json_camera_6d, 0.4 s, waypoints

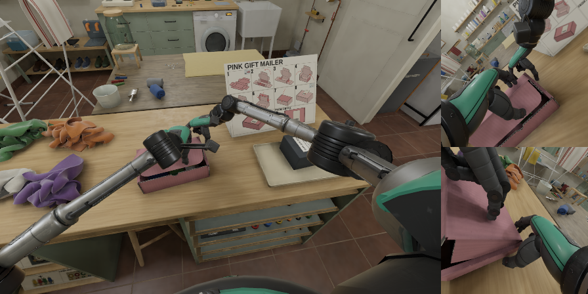R -96 -15 723, -20 79 58, -90 -38 21, 73, tips 15 3 124, 24 91 125, 6 90 125, -10 40 66, -21 39 60. L -110 10 598, -1 49 87, 5 87 -49, 63, tips 16 -7 125, 24 -85 125, 6 -85 126, -10 -41 66, -21 -39 59. Base. Head -19 46. Camera 573, 1 -68 -73
{"right": {"position": [-0.096, -0.015, 0.723], "rotation": [-0.382, 0.484, -0.788, -0.903, -0.378, 0.205], "gripper": 0.073, "thumb": [0.015, 0.003, 0.124], "index": [0.024, 0.091, 0.125], "middle": [0.006, 0.090, 0.125], "ring": [-0.010, 0.040, 0.066], "little": [-0.021, 0.039, 0.060]}, "left": {"position": [-0.110, 0.010, 0.598], "rotation": [0.999, -0.039, 0.036, 0.051, 0.868, -0.493], "gripper": 0.063, "thumb": [0.016, -0.007, 0.125], "index": [0.024, -0.085, 0.125], "middle": [0.006, -0.085, 0.126], "ring": [-0.010, -0.041, 0.066], "little": [-0.021, -0.039, 0.059]}, "base": [0.000, 0.000, 0.000], "head": [-0.328, 0.798]}

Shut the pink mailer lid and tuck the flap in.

{"right": {"position": [-0.096, -0.015, 0.724], "rotation": [-0.381, 0.483, -0.788, -0.903, -0.377, 0.206], "gripper": 0.072, "thumb": [0.015, 0.003, 0.124], "index": [0.024, 0.090, 0.125], "middle": [0.006, 0.091, 0.125], "ring": [-0.010, 0.041, 0.066], "little": [-0.021, 0.039, 0.060]}, "left": {"position": [-0.113, 0.008, 0.608], "rotation": [0.999, -0.039, 0.037, 0.052, 0.868, -0.494], "gripper": 0.061, "thumb": [0.014, -0.010, 0.123], "index": [0.024, -0.085, 0.125], "middle": [0.006, -0.086, 0.126], "ring": [-0.010, -0.041, 0.066], "little": [-0.021, -0.039, 0.059]}, "base": [0.000, 0.000, 0.000], "head": [-0.327, 0.798]}
